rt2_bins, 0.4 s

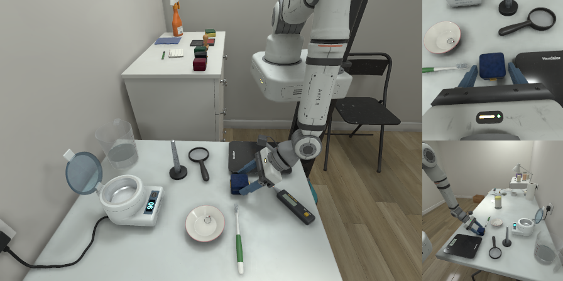R 302 470 35, 71 -7 -70, -11 -99 0, 70. Camera 419 914 568, -4 -78 -63, -100 7 -3

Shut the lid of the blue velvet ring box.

0 113 129 170 128 128 128 93
